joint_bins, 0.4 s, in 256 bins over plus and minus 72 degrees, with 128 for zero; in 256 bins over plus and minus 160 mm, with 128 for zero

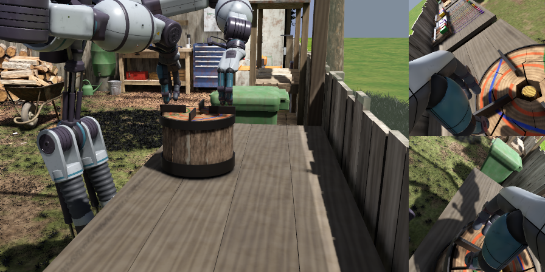R joints 98 56 -96 131 104 -54 -34, 410 -68 1102, 0 -1 -100, -20 98 -1, 46, tips 21 25 153, 30 92 154, 6 91 154. L joints 116 35 -118 107 112 -33 -20, 607 -27 1101, 0 -1 -100, -20 98 -1, 47, tips 21 -24 153, 30 -91 154, 6 -92 154. Torso joints 560. Base. Camera 1059 -1359 1344, -36 90 -26, 93 37 -1

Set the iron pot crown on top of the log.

137 137 134 135 140 121 128 101 128 128 128 128 128 128 128 128 128 131 132 136 122 139 114 118 100 128 128 128 128 128 128 128 128 128 129 128 128 128
